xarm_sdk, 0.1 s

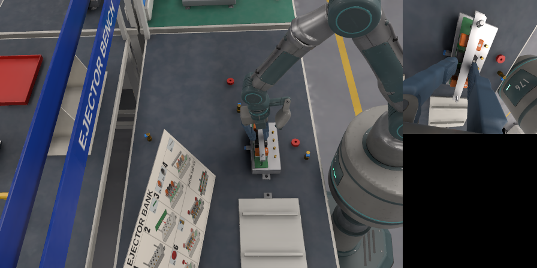R 428 -30 100, -17 -2 -98, -97 -16 18, 27. Base. Camera 442 728 1227, 15 -54 -83, -98 -18 -6
arm.set_servo_cartesian([428.0, -29.8, 100.0, 169.9, 0.3, -80.8])
arm.set_gripper_position(253)
base.move(0.0, 0.0, 0.0)

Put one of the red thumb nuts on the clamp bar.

arm.set_servo_cartesian([430.0, -35.7, 125.0, 170.3, 0.3, -80.8])
arm.set_gripper_position(394)
base.move(-0.1, 0.2, 0.0)
